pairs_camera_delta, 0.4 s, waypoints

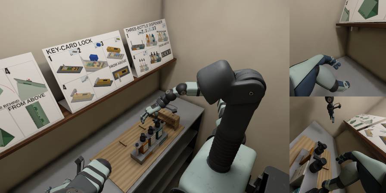R 23 146 987, -24 85 46, -90 -3 -43, 65, tips 16 0 104, 20 77 105, 5 77 105, -8 34 55. L -329 341 642, -46 19 87, 79 -36 50, 47, tips 12 -9 104, 20 -69 105, 6 -69 105, -8 -34 55. Base. Camera 866, -1 -83 -56

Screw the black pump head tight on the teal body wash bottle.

R: position x=+25 y=-11 z=+18 rotation rx=-0.2 ry=-6.2 rz=-4.2 grip=-3 thumb thumb_x=-5 thumb_y=+2 thumb_z=+0 index index_x=+0 index_y=+0 index_z=+0 middle middle_x=+0 middle_y=+0 middle_z=+0 ring ring_x=+0 ring_y=+0 ring_z=+0 | L: position x=+0 y=+0 z=+0 rotation rx=-0.1 ry=+0.0 rz=+0.0 grip=+1 thumb thumb_x=+0 thumb_y=+0 thumb_z=+0 index index_x=+0 index_y=+0 index_z=+0 ring ring_x=+0 ring_y=+0 ring_z=-1 | base forward=+0 left=+0 turn_left=+0.0
